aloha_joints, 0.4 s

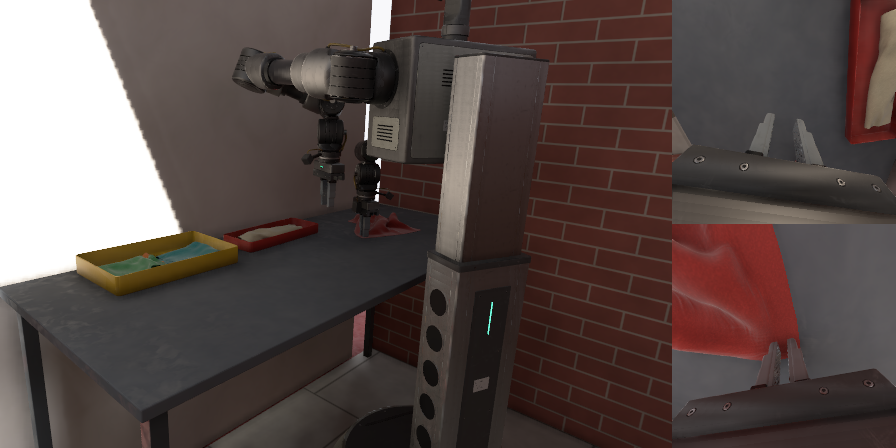R joints 76 0 -115 78 -63 -8 80, 479 -29 14, 0 0 -100, -100 1 0, 12. L joints 95 23 -114 137 -71 -13 115, 349 177 161, 0 0 -100, 100 8 0, 28. Torso joints 801. Base. Camera -905 758 448, 87 -43 -25, -43 -90 4
[1.659, 0.398, -1.997, 2.383, -1.237, -0.223, 2.009, 0.25, 1.334, -0.002, -2.002, 1.360, -1.106, -0.146, 1.390, 0.11, 0.801, 0.000, 0.000, 0.000]

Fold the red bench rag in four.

[1.659, 0.399, -1.997, 2.382, -1.236, -0.222, 2.007, 0.25, 1.313, -0.058, -1.988, 1.361, -1.128, -0.168, 1.443, 0.11, 0.800, 0.000, 0.000, 0.000]
